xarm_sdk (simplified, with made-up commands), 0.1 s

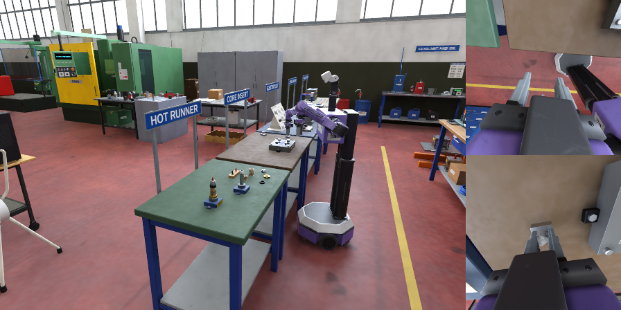R 380 -276 71, 0 0 -100, 24 97 0, 22. L 350 332 231, 0 0 -100, -41 -91 0, 50. Base. Camera 631 2432 763, 10 -94 -32, -99 -11 0
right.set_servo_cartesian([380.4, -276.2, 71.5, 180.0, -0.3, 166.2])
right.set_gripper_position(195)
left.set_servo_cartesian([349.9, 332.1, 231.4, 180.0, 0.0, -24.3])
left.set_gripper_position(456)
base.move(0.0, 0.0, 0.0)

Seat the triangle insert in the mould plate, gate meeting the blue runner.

right.set_servo_cartesian([404.1, -226.1, 127.4, 180.0, -0.3, 145.2])
right.set_gripper_position(0)
left.set_servo_cartesian([349.6, 333.3, 231.1, 179.9, -0.1, -24.3])
base.move(0.1, 0.0, 0.0)
